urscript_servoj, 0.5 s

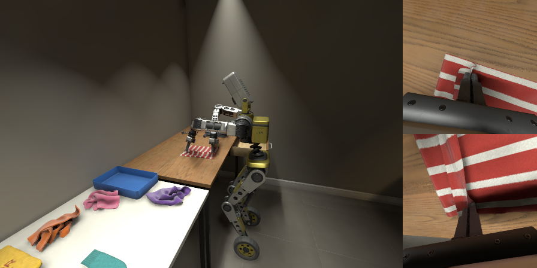R joints 100 21 -116 122 -96 52 -82, 305 -1 854, -1 24 -97, 4 -97 -24, 2. L joints 92 -3 -113 64 -99 78 -105, 545 5 856, 29 25 -92, 12 -97 -23, 2. Torso joints 381. Base. Camera -75 1284 1430, 33 -90 -29, -94 -34 -3
servoj([1.7390, 0.3718, -2.0248, 2.1289, -1.6816, 0.9142, -1.4261]) # right
rq_move(250) # right
servoj([1.6144, -0.0507, -1.9700, 1.1100, -1.7340, 1.3584, -1.8368]) # left
rq_move(250) # left
set_torso([0.381])
set_base([0.000, 0.000, 0.0000])

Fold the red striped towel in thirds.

servoj([1.7575, 0.3216, -2.0180, 2.1068, -1.6453, 0.9675, -1.4121]) # right
rq_move(171) # right
servoj([1.6212, 0.0077, -1.9501, 1.1740, -1.7378, 1.3093, -1.8369]) # left
rq_move(171) # left
set_base([0.000, 0.000, -0.0001])
